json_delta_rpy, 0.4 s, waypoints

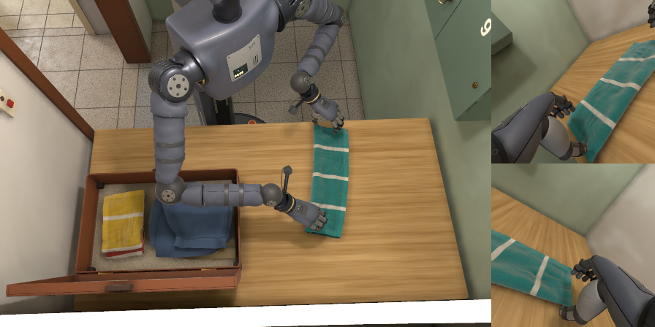R 562 -85 88, 17 16 -97, 85 47 22, 63, tips 15 8 124, 21 86 126, 4 86 125, -12 86 122, -28 88 109. L 349 198 87, 18 3 -98, -92 -36 -18, 63, tips 15 -8 125, 21 -86 125, 4 -86 125, -13 -86 122, -27 -87 110. Base. Camera 662 -431 1402, -28 21 -94, 65 76 -2

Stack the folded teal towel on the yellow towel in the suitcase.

{"right": {"position": {"x": -30.0, "y": 43.8, "z": 18.0}, "rotation": {"roll": 4.0, "pitch": 7.4, "yaw": -22.0}, "grip": 0.67, "thumb": {"thumb_x": 0.1, "thumb_y": -1.6, "thumb_z": -0.1}, "index": {"index_x": 0.0, "index_y": 1.1, "index_z": -0.1}, "middle": {"middle_x": 0.0, "middle_y": 1.2, "middle_z": 0.0}, "ring": {"ring_x": 0.0, "ring_y": 1.1, "ring_z": -0.1}, "little": {"little_x": 0.1, "little_y": 0.6, "little_z": -0.1}}, "left": {"position": {"x": 74.7, "y": 4.0, "z": 17.3}, "rotation": {"roll": -8.0, "pitch": -0.1, "yaw": -27.3}, "grip": 0.68, "thumb": {"thumb_x": 0.1, "thumb_y": 1.8, "thumb_z": -0.1}, "index": {"index_x": 0.0, "index_y": -1.2, "index_z": -0.1}, "middle": {"middle_x": 0.0, "middle_y": -1.2, "middle_z": 0.0}, "ring": {"ring_x": 0.0, "ring_y": -1.0, "ring_z": -0.1}, "little": {"little_x": -0.2, "little_y": -2.6, "little_z": -0.9}}}
